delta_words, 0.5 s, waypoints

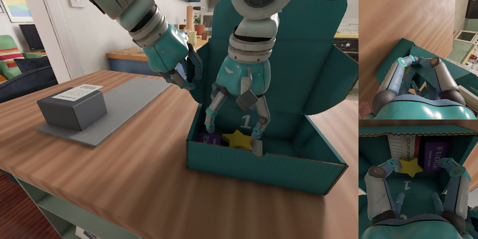R 111 169 290, 6 97 23, -50 -16 85, 100, tips 0 -57 123, 57 0 123, 0 57 124, -56 0 123. L 26 117 351, 53 75 39, 0 -46 89, 1, tips 0 7 122, 7 0 122, 0 -8 123, -7 0 122. Base. Head 20 31. Camera 1104, 0 52 85, 100 0 0

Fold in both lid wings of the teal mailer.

R left 4 down 45 near 1 tipaway 0 open 1t500500500i500500500m500500500r500500499 L up 1 tipright 1 close 1t500476481i465499465m500534470r535499463 B500500500
